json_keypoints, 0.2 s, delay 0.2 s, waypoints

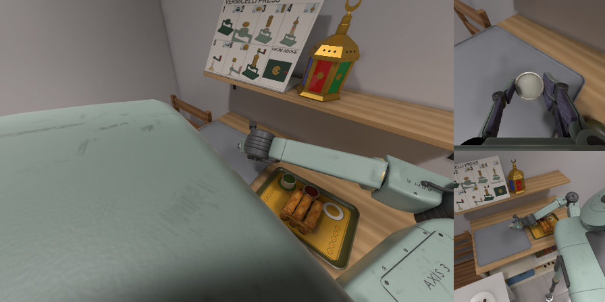R 538 441 93, 41 63 -67, 84 -55 0, 50. Base. Head 58 42. Camera 200 71 516, 39 63 -67, 85 -53 0
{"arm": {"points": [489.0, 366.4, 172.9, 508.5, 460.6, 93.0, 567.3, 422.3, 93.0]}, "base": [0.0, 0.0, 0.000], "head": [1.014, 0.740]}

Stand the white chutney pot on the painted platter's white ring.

{"arm": {"points": [527.8, 270.1, 172.9, 549.2, 363.0, 92.7, 604.9, 325.9, 92.5]}, "base": [-0.5, 0.3, 0.000]}
